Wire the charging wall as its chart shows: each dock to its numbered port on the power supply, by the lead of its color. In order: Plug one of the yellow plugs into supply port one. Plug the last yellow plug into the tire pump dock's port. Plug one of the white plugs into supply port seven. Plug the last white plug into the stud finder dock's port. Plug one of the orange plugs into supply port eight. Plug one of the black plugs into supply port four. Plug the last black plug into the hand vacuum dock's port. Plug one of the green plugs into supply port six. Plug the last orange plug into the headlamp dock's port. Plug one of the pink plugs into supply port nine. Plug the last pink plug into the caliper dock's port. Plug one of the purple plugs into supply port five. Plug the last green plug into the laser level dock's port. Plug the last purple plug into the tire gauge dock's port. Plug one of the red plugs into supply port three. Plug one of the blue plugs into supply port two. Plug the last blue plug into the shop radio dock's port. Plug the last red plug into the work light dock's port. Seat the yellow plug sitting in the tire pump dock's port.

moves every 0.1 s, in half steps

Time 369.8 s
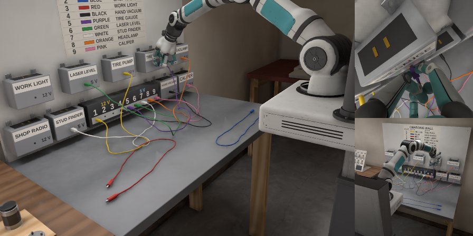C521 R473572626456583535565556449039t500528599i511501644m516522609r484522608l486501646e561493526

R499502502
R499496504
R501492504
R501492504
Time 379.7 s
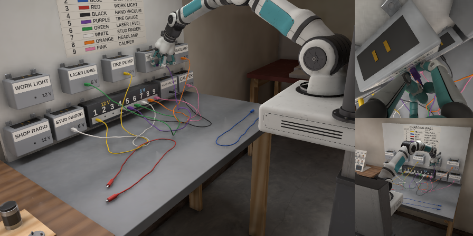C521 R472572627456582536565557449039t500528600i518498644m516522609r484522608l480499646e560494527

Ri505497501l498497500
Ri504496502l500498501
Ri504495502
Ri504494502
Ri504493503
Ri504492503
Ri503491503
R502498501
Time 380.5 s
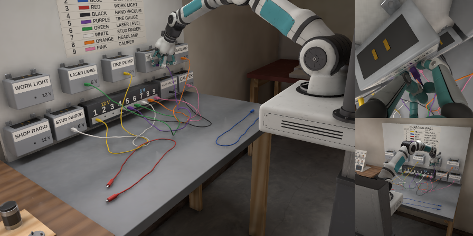C521 R472572627456583535565556449039t500528599i521496645m516522609r484522608l479497647e560494527

R511500493500500500500i502491503
R520504485498502499500
R523508482i502497501
R523508482499502497500i499504499l501499500
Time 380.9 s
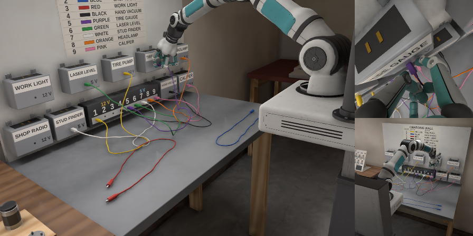C521 R475574624457583535564556448039t500528600i522487648m516522609r484522608l479497647e562491525

R516502489i498506499l501498500
R506498496498500499500l501498500
R503498499i498503499l501498500
hold
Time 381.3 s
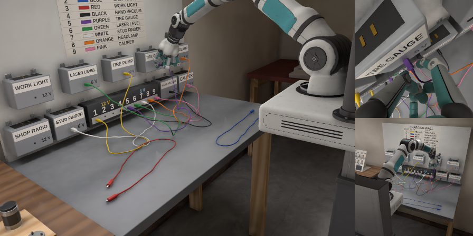C521 R477574623458584535565555447039t500528599i520493647m516522609r484522608l480495647e563489524

Ri494502500l506501500
Ri493502499l508502498
Ri492502498l508502498
Ri490503496l510503496
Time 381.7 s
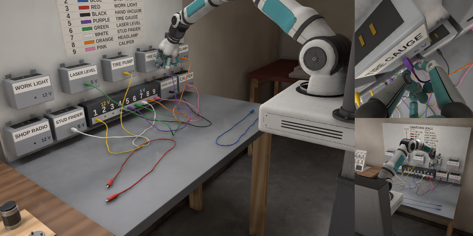C521 R477574623458584535565555447039t500528600i514495646m516522609r484522608l487496646e563489524

Ri491503496l509503496
Ri491503496l510503495
Ri490502495
Ri490502495
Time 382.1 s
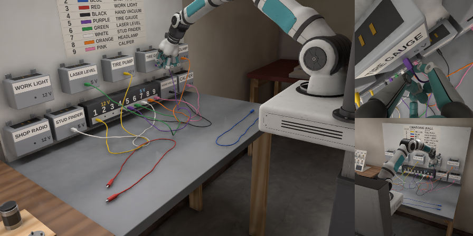C521 R477574623458584535565555447039t500528599i510498644m516522609r484522608l492499644e563489524

hold
Ri491501495
hold
hold
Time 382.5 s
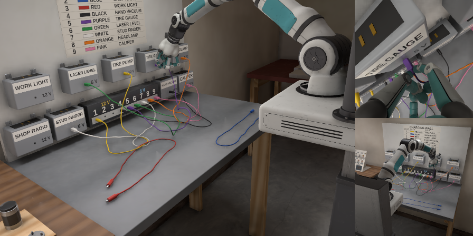C521 R477574623458584535565555447039t500528600i509498644m516522609r484522608l491499644e563489524

R498496499
R496496501
R493494502
R491492503
